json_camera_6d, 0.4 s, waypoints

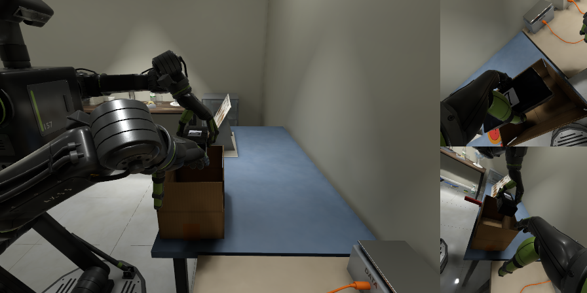R -91 69 465, -6 76 65, 38 -59 72, 96, tips 15 -12 123, 21 105 124, 5 106 125, -13 107 121, -28 104 102. L -75 -18 690, -17 91 37, -98 -16 -6, 72, tips 15 -2 125, 20 -89 125, 4 -89 125, -12 -88 122, -28 -102 103. Base. Camera 498, 0 -93 -37
{"right": {"position": [-0.091, 0.069, 0.465], "rotation": [-0.925, -0.285, 0.251, 0.376, -0.587, 0.717], "gripper": 0.096, "thumb": [0.015, -0.012, 0.123], "index": [0.021, 0.105, 0.124], "middle": [0.005, 0.106, 0.125], "ring": [-0.013, 0.107, 0.121], "little": [-0.028, 0.104, 0.102]}, "left": {"position": [-0.075, -0.018, 0.690], "rotation": [-0.003, 0.373, -0.928, -0.985, -0.163, -0.062], "gripper": 0.072, "thumb": [0.015, -0.002, 0.125], "index": [0.020, -0.089, 0.125], "middle": [0.004, -0.089, 0.125], "ring": [-0.012, -0.088, 0.122], "little": [-0.028, -0.102, 0.103]}, "base": [0.000, 0.000, 0.000]}

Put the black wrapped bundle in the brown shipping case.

{"right": {"position": [-0.091, 0.073, 0.462], "rotation": [-0.963, -0.167, 0.211, 0.269, -0.620, 0.737], "gripper": 0.096, "thumb": [0.015, -0.012, 0.123], "index": [0.021, 0.105, 0.124], "middle": [0.004, 0.106, 0.125], "ring": [-0.013, 0.107, 0.121], "little": [-0.028, 0.104, 0.103]}, "left": {"position": [-0.073, 0.130, 0.749], "rotation": [-0.003, 0.374, -0.928, -0.985, -0.163, -0.062], "gripper": 0.057, "thumb": [0.014, -0.039, 0.121], "index": [0.021, -0.066, 0.123], "middle": [0.005, -0.076, 0.124], "ring": [-0.011, -0.080, 0.122], "little": [-0.028, -0.102, 0.103]}, "base": [0.000, 0.000, 0.000]}
